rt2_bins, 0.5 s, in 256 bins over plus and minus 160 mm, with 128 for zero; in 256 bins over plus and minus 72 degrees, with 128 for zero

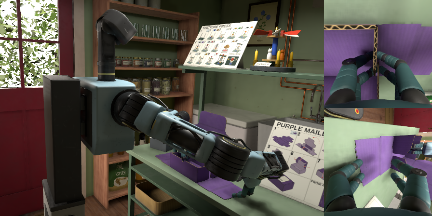R 492 -238 44, -3 74 -67, -3 67 75, 62, tips 18 -41 131, 19 38 131, -19 39 131, -19 -41 131. L 480 97 19, 10 0 -99, -3 100 0, 0, tips 18 2 130, 19 -11 130, -19 -6 126, -19 7 126. Base. Camera -263 -915 518, 51 84 -18, 86 -51 4

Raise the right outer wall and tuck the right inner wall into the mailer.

0 127 139 158 134 128 128 145 128 130 128 128 128 128 128 128 128 128 130 128 128 128 128 128 128 128 255 128 128 128 128 128 128 128 128 128 128 128 128 128 128 128
